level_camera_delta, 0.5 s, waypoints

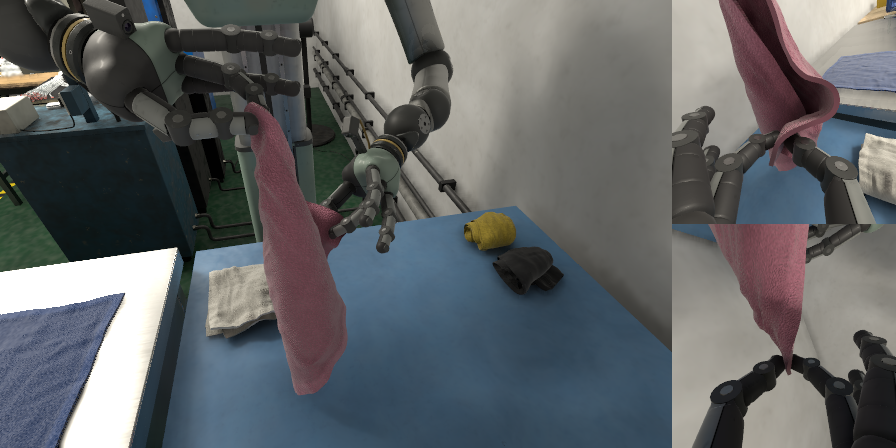R -83 112 298, 91 26 -33, 40 -29 87, 0, tips 0 -7 145, 23 78 145, 0 10 148, -23 78 145. L -10 297 369, -53 26 -80, -70 41 59, 0, tips 0 8 146, 23 -78 145, 0 -9 147, -23 -78 145. Base. Camera 1378, -1 62 78, 100 2 0

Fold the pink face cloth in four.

R508512494518518495500t500525485i500500500m500461475r500500500 L534488493495496483500t500474484i500499500m500538475r500500500 B500500500
